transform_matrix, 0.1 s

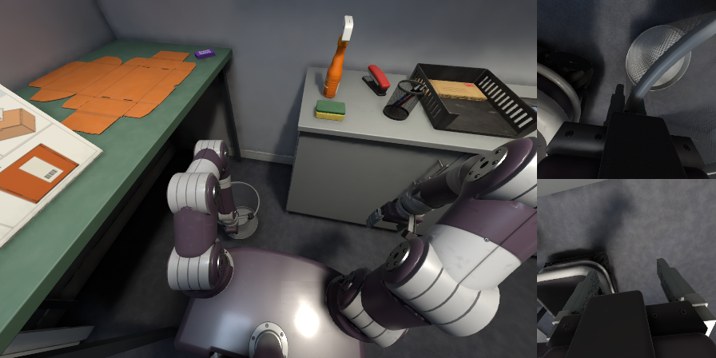R 328 -345 494, 0 0 -100, 0 -100 0, 94. L 294 241 233, 6 2 -100, 97 23 7, 11. Base. Head 12 54. Camera 13 14 1112, 57 12 -81, 20 -98 0
right matrix: 1.000 0.000 -0.002 0.328 0.000 -1.000 0.001 -0.345 -0.002 -0.001 -1.000 0.494; gripper: 0.094
left matrix: -0.228 0.971 0.064 0.294 0.974 0.228 0.015 0.241 0.000 0.065 -0.998 0.233; gripper: 0.011
base: 0.000 0.000 0.000
head: 0.202 0.949

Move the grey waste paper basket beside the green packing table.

right matrix: 1.000 0.000 -0.001 0.328 0.000 -1.000 0.001 -0.345 -0.001 -0.001 -1.000 0.494
left matrix: -0.226 0.973 0.057 0.293 0.974 0.225 0.014 0.240 0.000 0.059 -0.998 0.237; gripper: 0.000
